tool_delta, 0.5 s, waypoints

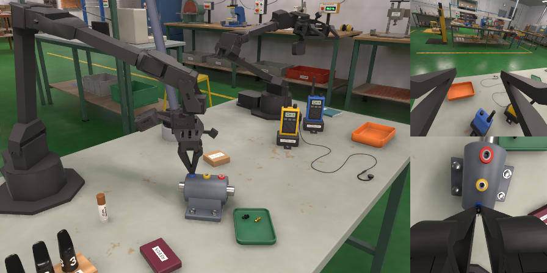R -35 357 657, 0 100 0, 5 0 -100, 6. L 428 129 1176, 43 25 -87, -88 -8 -47, 66. Camera 1250, 0 39 92, 100 0 0

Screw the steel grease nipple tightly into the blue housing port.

R500500500500500508515 L500500500500500500500
